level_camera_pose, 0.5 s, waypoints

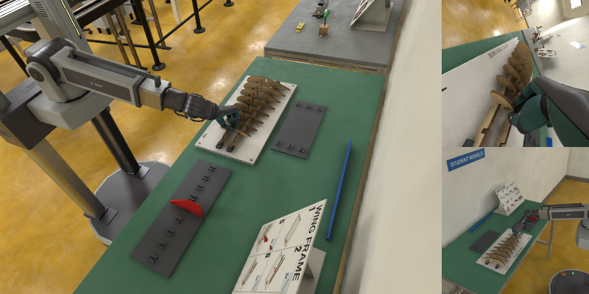R -40 755 785, 38 91 -18, 50 -4 87, 2, tips 14 39 122, 23 55 121, 6 56 123, -8 29 64, -17 31 57. Base. Camera 794, -9 74 67, 99 12 0
R490689446538591482550496587002t500500500i500500500m500500500r500500500l500500500 B500500500

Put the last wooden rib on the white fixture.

R490692447538591482550496587000t501510496i499495498m500494497r500500499l500500501
